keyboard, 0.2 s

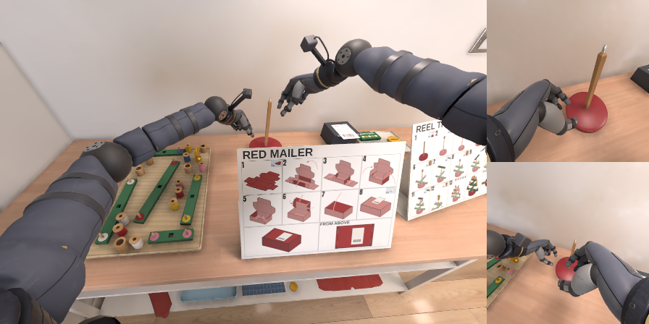R 122 270 552, -49 87 -5, -10 0 100, 18, tips 15 24 125, 15 70 125, 6 43 74, -10 40 66, -21 39 60. L 29 413 643, 56 82 5, 9 0 -100, 18, tips 15 -24 124, 15 -69 125, 6 -43 74, -10 -40 66, -21 -39 60. Base. Head 14 42. Camera 540, 0 67 74, 100 0 0

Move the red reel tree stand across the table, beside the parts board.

R> a6 f4 w12 L> d20 f23 w22
